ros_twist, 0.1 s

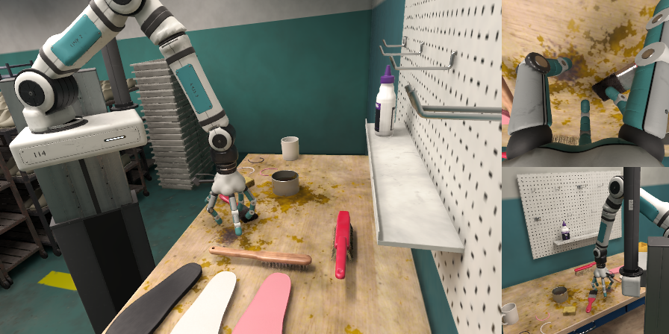R 297 401 47, 0 0 -100, -8 100 0, 75, tips 0 -46 147, 112 -37 130, 27 37 146, -27 37 146, -112 -37 130. Camera 1085 147 550, -85 36 -39, 42 90 -10

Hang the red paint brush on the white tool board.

twist: {linear: {x: -0.036, y: 0.021, z: 0.010}, angular: {x: 0.00, y: 0.00, z: 0.00}}
gripper: {position: 0.076}
thumb: {thumb_x: 0.000, thumb_y: 0.000, thumb_z: 0.000}
index: {index_x: 0.000, index_y: 0.000, index_z: 0.000}
middle: {middle_x: 0.000, middle_y: 0.000, middle_z: 0.000}
ring: {ring_x: 0.000, ring_y: 0.000, ring_z: 0.000}
little: {little_x: 0.000, little_y: 0.000, little_z: 0.000}
